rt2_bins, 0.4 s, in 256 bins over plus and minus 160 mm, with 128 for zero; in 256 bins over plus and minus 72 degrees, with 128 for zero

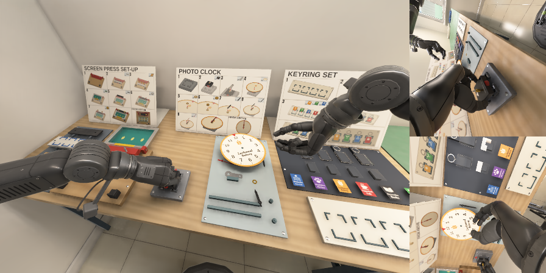R 521 -155 951, 36 77 -53, -22 -48 -85, 17, tips 15 30 124, 24 63 125, 6 62 125, -10 40 66, -21 39 59. L 393 188 851, 54 -3 -84, 8 100 1, 34, tips 17 -13 125, 15 -78 125, 6 -45 63, -10 -43 56, -22 -42 50. Base. Head 10 32. Camera 174 16 1254, 72 15 -68, 17 -99 -3

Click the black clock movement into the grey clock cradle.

0 128 128 128 128 128 128 211 128 128 128 128 128 128 128 128 128 128 128 128 128 128 128 127 127 128 128 131 128 207 128 128 128 128 128 128 128 128 128 128 128 128 128 128 128 128 128 128 128 128
